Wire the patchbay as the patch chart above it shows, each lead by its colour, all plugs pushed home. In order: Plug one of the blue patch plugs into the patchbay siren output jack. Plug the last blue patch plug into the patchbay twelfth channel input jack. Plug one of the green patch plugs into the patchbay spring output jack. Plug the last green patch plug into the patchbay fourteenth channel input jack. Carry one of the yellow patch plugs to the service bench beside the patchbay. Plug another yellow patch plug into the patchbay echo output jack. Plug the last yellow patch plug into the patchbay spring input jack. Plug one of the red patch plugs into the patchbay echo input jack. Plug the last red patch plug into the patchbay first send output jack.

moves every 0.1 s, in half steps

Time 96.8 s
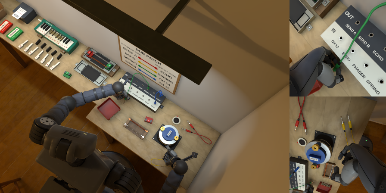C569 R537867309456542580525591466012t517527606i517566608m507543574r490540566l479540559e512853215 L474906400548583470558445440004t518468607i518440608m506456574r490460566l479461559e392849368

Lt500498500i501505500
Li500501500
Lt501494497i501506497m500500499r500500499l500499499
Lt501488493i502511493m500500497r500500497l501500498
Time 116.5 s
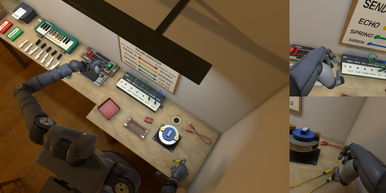C569 R554885288506589545573466559012t517527606i517566608m507543574r490540566l479540559e484838191 L442862426563570467475478406013t518473606i517433607m507457574r490460566l479461560e339818373

R504504499482486470500 L476498509504504493500
R504504501479486471500 L478498510504504493500
R504506501479486473500 L478498508505504495500
R504506503479486473500 L478498508505504495500
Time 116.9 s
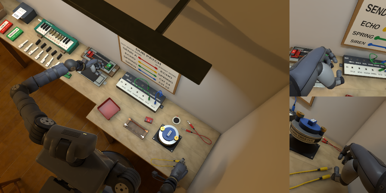C569 R556887287521592532558462572012t517527606i517566608m507543574r490540566l479540559e484839192 L437862428565569467471482406013t518473606i517433607m507457574r490460566l479461560e336817371

R504506503477486473500 L478498506505504495500
R504506501475488474500 L480496506505504497500
R504504501474486476500 L480498506505502497500
R502504502474484478500 L483498505505502497500
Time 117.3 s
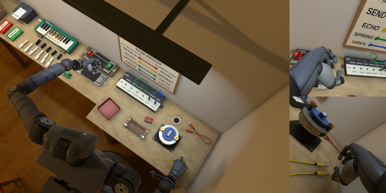C569 R557888287536592518543467584012t517527606i517566608m507543574r490540566l479540559e484841194 L433861429566568469469487406013t518473606i517433607m507457574r490460566l479461560e333815370

R502504502475480481500 L487500503505502497500
R504504501475478483500 L489498502
R502506500473478484500 L489498502502502498500
R502504500473478484500 L489498502504502499500
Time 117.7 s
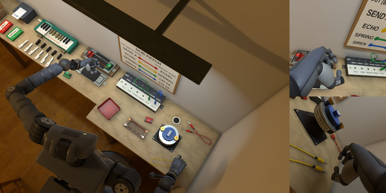C569 R558889287546589507525480595012t517527606i517566608m507543574r490540566l479540559e491839193 L430861430567568469467490406013t518473606i517433607m507457574r490460566l479461560e331815368

R502504500475476485500 L489500502
R500506502475478485500 L487498502502502498500
R502512500477480485500 L483498505507502497500
R502518500482484488500 L476498505509502496500
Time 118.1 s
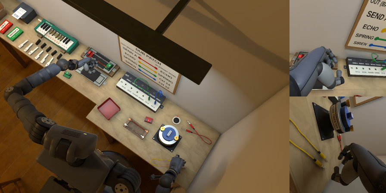C569 R559890287555583499508496600012t517527606i517566608m507543574r490540566l479540559e500837192 L427860431568568471466494406013t518473606i517433607m507457574r490460566l479461560e330814367

R500524500487490493500 L472496507509502496500
R498526500493494496500 L473496505509502496500
R500516500 L483498505
L494500501502500500500
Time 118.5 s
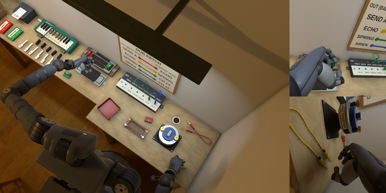C569 R559894287557582497504500600012t517527606i517566608m507543574r490540566l479540559e501837193 L423860432569568474465500406013t518473606i517433607m507457574r490460566l479461560e327813365

hold
hold
hold
hold
R498518498
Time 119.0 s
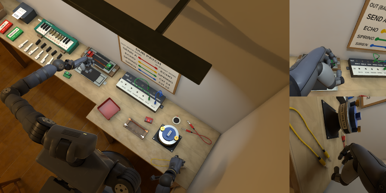C569 R559894287557582498504500600012t517527606i517566608m507543574r490540566l479540559e501837193 L423860432568568474465500406013t518473606i517433607m507457574r490460566l479461560e327812365

R499538494500502500500
R500548492500504502500
R499550494
R499542496
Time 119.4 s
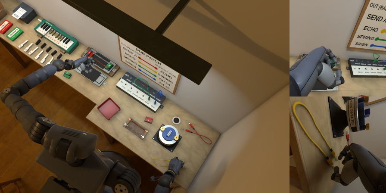C569 R559904286556582496506500600012t517527606i517566608m507543574r490540566l479540559e499841195 L423860432569568474465500406013t518473606i517433607m507457574r490460566l479461560e327812365

R499532496
R500522492
R500516490500502500500
R498512489
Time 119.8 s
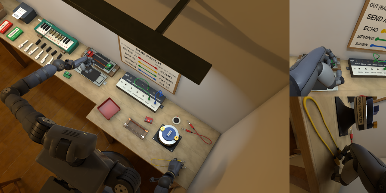C569 R559909284556582496506500600012t517527606i517566608m507543574r490540566l479540559e497842196 L423860432569568474465500406013t518473606i517433607m507457574r490460566l479461560e327812365

R498510489
R500510490
R501508494
hold
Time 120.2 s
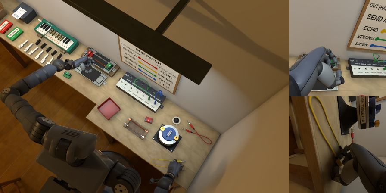C569 R558910283557582496507500600012t517528606i517566607m507543574r490540566l479540559e496842195 L423860432569568474465500406013t518473606i517433607m507457574r490460566l479461560e327812365

hold
Rt500505501i500496501
hold
Ri500495500
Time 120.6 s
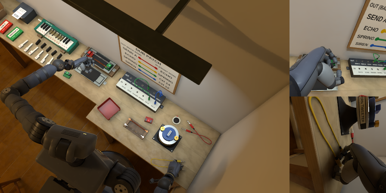C569 R558910283557582497507500600008t517531607i517565608m507543574r490540566l479540559e496842195 L423860432569568474465500406013t518473606i517433607m507457574r490460566l479461560e327812365

R501506496i501495500
Ri501495500
Rt501501500i501495500
Rt501502500i501495501
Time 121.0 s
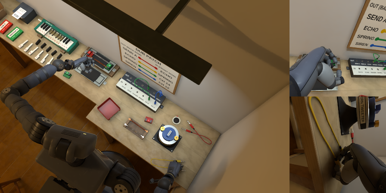C569 R558910283557582497507500600003t517533607i518559607m507543574r490540566l479540559e496842195 L422860432569568474465500406013t518473606i517433607m507457574r490460566l479461560e327812365

Rt500503500
Rt501502499i500498499
Rt501508495i501493495m500500497r500500498l500500498
Rt502513492i502487492r500500497
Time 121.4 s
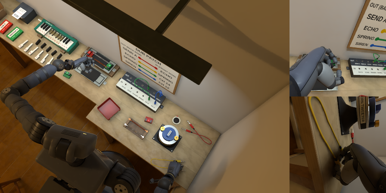C569 R559910283557582496507500600002t517534606i519558607m507543572r490540565l479540558e496842195 L423860432569568474465500406013t518473606i517433607m507457574r490460566l479461560e327812365

Rt503514492i503486492m500500497r500500497l500500497
Rt502515492m500500497r500500497
Ri500486492m500500497r500500497l501501498
Rm500500497r500500497l501501498
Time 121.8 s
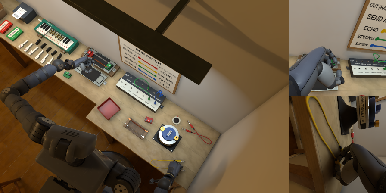C569 R558910283557582496507500600001t517534606i519558607m507543569r491540561l479540555e496842195 L422860432569568474465500406013t518473606i517433607m507457574r490460566l479461560e327812365

Rm500500497r500500497l500501498
R500506498
Rt501508496i501492496m500500499r500500499
R498504498t500501500i499500500m500500502r500500501l501500501
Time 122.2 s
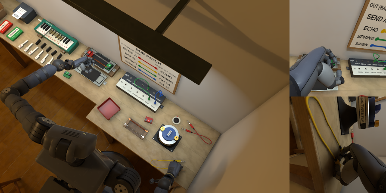C569 R558910283557582497507500600001t517534606i519558607m507543566r491540559l479541554e496842195 L423860432569568474465500406013t518473606i517433607m507457574r490460566l479461560e327812365

R498502498t500498500i500501500m500500502
R500502498t500497501i500503500
Rt500496500i500504500
Rt500494501i499507501m500500502r500500502l500499501
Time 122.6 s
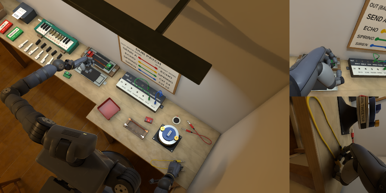C569 R558910282556582496507500600006t517531606i519561606m507543568r491540560l479541555e496841195 L423860432569568474465500406013t518473606i517433607m507457574r490460566l479461560e327812365

Rt500493501i498508501m500500504r500500503l500499502
Rt501494501i498507501m500500504r499501503l500500503
Rt501496500i499505501m499500503r499501503l500500502
R502500500500502500500i499503501m499500502r500500502l500500502
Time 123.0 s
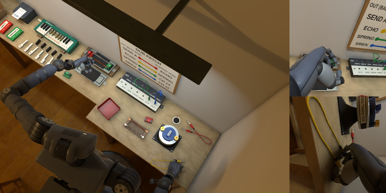C569 R558910282556582496507500600016t517525606i517568607m506543573r490540564l479540558e496841195 L423860432569568474465500406013t518473606i517433607m507457574r490460566l479461560e327812365

R502498500500506498500t501502499i500498499r500500502l500499502
R502500500500508498500t501509497i502492497m500500499r500500499l500499500
R500504500t501515495i502486494m501500497r500500497l500500498
R500506500t501515494i502487494l501500497
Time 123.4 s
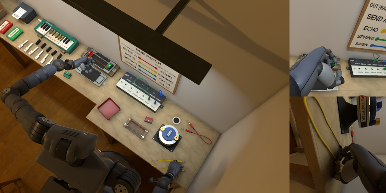C569 R559911282557582494511500599003t518534603i519560604m506543571r490540563l479540557e493844196 L423860432569568474465500406013t518473606i517433607m507457574r490460566l479461560e327812365

Rt500494502i499506503m500500502r500500502l500500502
Ri498508504m500500502r500500502l500500502
Rt499490504i498509505m500500502r500500502l500500502
Ri499506503m500500501r500500501l500500501
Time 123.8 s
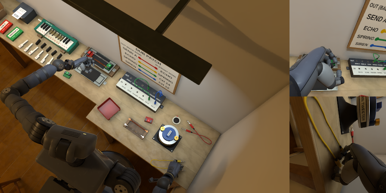C569 R558911283557582494511500599012t517527606i517566607m507543573r490540565l479539559e493844196 L423860432569568474465500406013t518473606i517433607m507457574r490460566l479461560e327812365

Rt500495502i499505502
R500508498i499504502
Rt501498501
Rt501499501 L502500500
hold
Rt501500501
hold
hold
Rt502500501i500502502
hold
Rt502501500i500501502
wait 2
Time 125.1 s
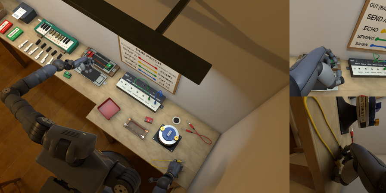C569 R558910283557582495511499599014t517527606i517567608m506543574r490540566l478539560e493844196 L422860432569568474465500406013t518473606i517433607m507457574r490460566l479461560e327812365

hold
Rt502501500
Rt502502500
Ri500501502
hold
Rt501501500
hold
hold
Ri499501501
hold
Rt500499500
hold
hold
Ri500500502
hold
Rt499499501
hold
hold
Ri500501501
hold
hold
hold
hold
hold
Rt501500500
hold
hold
hold
hold
hold
hold
Rt501499501
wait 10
Ri500501501
hold
hold
hold
R500506498t500492501i499508500
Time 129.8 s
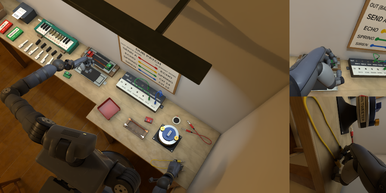C569 R558910283557582495511499599012t517528606i517567608m506543574r490540566l478539560e493844196 L422860432569568474465500406013t518473606i517433607m507457574r490460566l479461560e327812365

R500502500t500490501i499509500
Rt500490501i499509500
R502500500t500494501
R500494498i500499500
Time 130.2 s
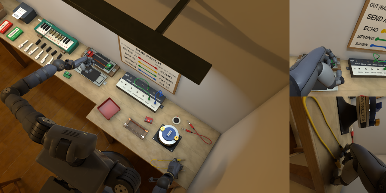C569 R558910283557582494511500599027t516518607i516576608m506543574r490540566l478539560e493844197 L423860432569568474465499406013t518473606i517433607m507457574r490460566l479461560e327812365

R500488498t500505499i501494499l501500499
R500480500t501513496i502488496m500500497r500500498l501500497
R500474502t501515496i502488496r500500497
R500464500t500501501i500497502m500500501r500500501l500500501
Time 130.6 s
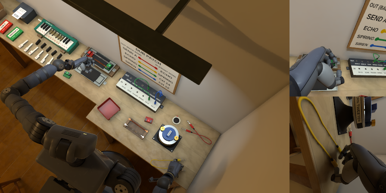C569 R558907283557582494511500599015t517526605i518567605m506543572r490540564l479539558e493842195 L423860432569568474465500406013t518473606i517433607m507457574r490460566l479461560e327812365

R500454500t500498502
R502446500t500497502
R500446500i500498499
R500466500t500501500i500500499
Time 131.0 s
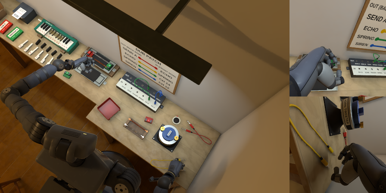C569 R558896283557582494511500599013t517526606i517566608m506543574r490540566l479539559e496838192 L423860432569568474465500406013t518473606i517433607m507457574r490460566l479461560e327812365

Ri500501500
hold
hold
R498520498
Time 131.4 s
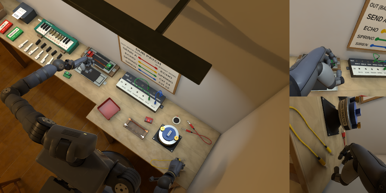C569 R558895283557582494511500599013t517527606i517567608m506543574r490540566l479539559e496837192 L423860432569568474465500406013t518473606i517433607m507457574r490460566l479461560e327812365

R496540497
R496550497
R496550497500500502500
R498544498
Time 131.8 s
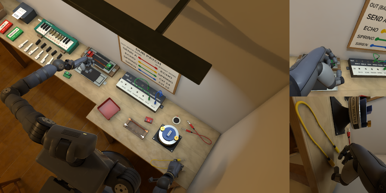C569 R558905282556583494511500599013t517527606i517567608m506543574r490540566l479539559e494841194 L423860432569568474465500406013t518473606i517433607m507457574r490460566l479461560e327812365

R500534500
R500524500
R500518500
R500514500
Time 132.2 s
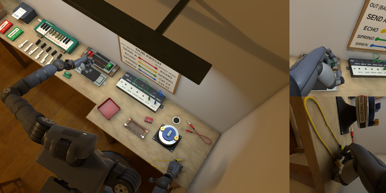C569 R558910282556583494511500599013t517527606i517567608m506543574r490540566l479539559e493843196 L423860432569568474465500406013t518473606i517433607m507457574r490460566l479461560e327812365

R500510500
hold
hold
Rt500505500i500496500
hold
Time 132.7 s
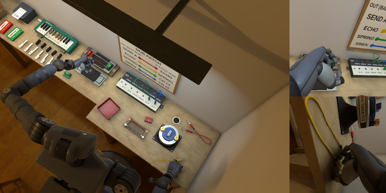C569 R558910282556582494511500599013t517527606i517567607m506543574r490540566l479539559e493843196 L423860432569568474465500406013t518473606i517433607m507457574r490460566l479461560e327812365

Ri501496500
Ri501496500
Ri500496501
Rt500501500i500496501
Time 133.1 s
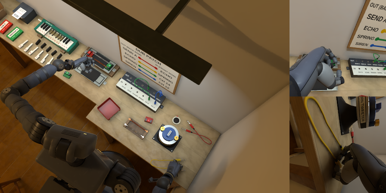C569 R558910283556582494511500599005t517532606i518562607m507543574r490540566l479539559e493843196 L423860432569568474465500406013t518473606i517433607m507457574r490460566l479461560e327812365

Rt500502501i500496501
Rt501503500i501495500
Rt501503500
Rt501501499i501498499
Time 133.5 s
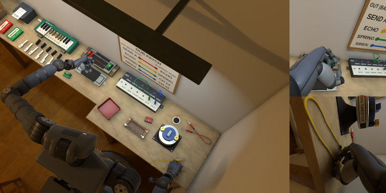C569 R558910283556582494511500599002t517534607i518559608m507543574r490540566l479539559e493843196 L423860432569568474465500406013t518473606i517433607m507457574r490460566l479461560e327812365

Rt501507496i501493496m500500498r500501498l500500498
Rt502513492i502487492m500500497r500500497
R499506496t502514492i503486492m500500497l501500497
Rt502515492i503485492m500500497r500500497
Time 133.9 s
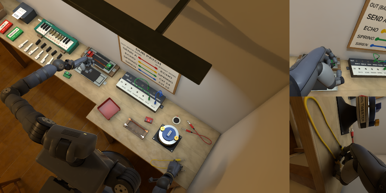C569 R558910283556582494511500599001t518535606i518559607m507543571r490540564l479539557e493843196 L423860432569568474465500406013t518473606i517433607m507457574r490460566l479461560e327812365

Rm500500497r500500497l501501498
Rm500500497r500500497l500500498
Rm500500497r500500497l500500498
R501502496
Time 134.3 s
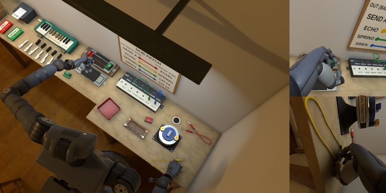C569 R558910283556582494511500599001t517535606i518558607m507543567r491540560l479540554e493843196 L423860432569568474465500406013t518473606i517433607m507457574r490460566l479461560e327812365

R501496496m500500497r500501497l500501498
R502484498
R503468505t502513492i503487492m500501497l500501498
R507454518500502498500t501509495i502491495r499501498l500501498
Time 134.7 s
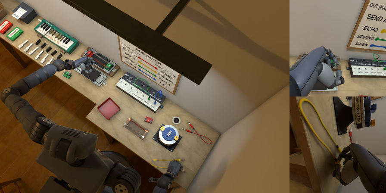C569 R558906283556583494511500599001t518535606i518558608m507544564r491541557l479541552e494842195 L423860432568568474465500406013t518473606i517433607m507457574r490460566l479461560e327812365

R514442533499506496500t500506496i501493496
R523432549499508494500m500501499r499501499l500501499e511536537
R526426560499510494500r500502500e520546551
R528422565497512493500t501507497e534546562
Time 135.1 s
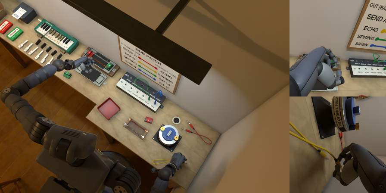C569 R563891294559580490517500598002t517534606i518558608m507545562r490542556l478542551e497848202 L423860432569568474465500406013t518473606i517433607m507457574r490460566l479461560e327812365

R528418565497512493500e545542568
R528416561499512494500
R525416556501510496500
R524412552501510496500
